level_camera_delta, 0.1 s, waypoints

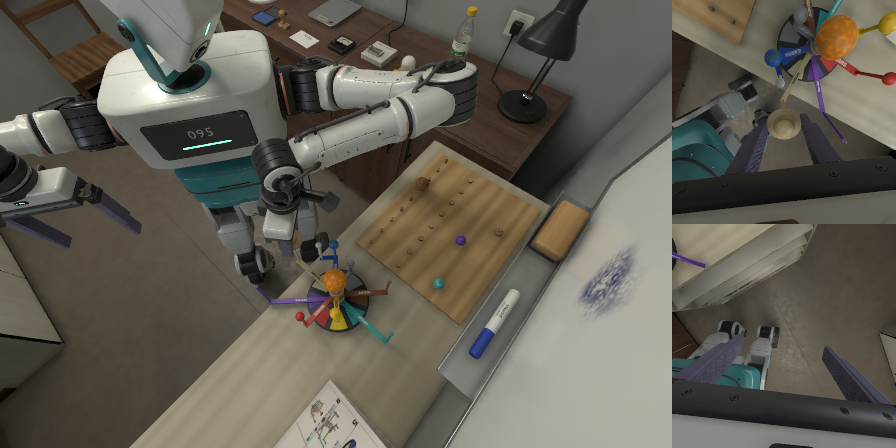R -494 510 262, 0 100 0, -98 0 -19, 128. L -131 600 284, -11 99 1, -10 0 -100, 53. Base. Camera 785, -4 88 47, 100 5 0

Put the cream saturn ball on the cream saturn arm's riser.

R500500500 L500508500500500500490 B500500500
